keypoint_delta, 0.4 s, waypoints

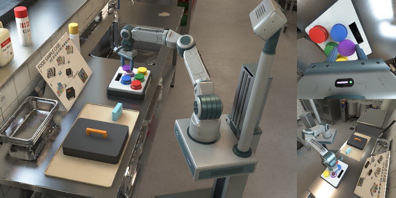R -81 1090 1832, -1 100 0, -79 -1 62, 56. Base. Camera 1217, 2 58 81, 100 -4 0

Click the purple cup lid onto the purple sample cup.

R514528537493500508507500494 B500500500
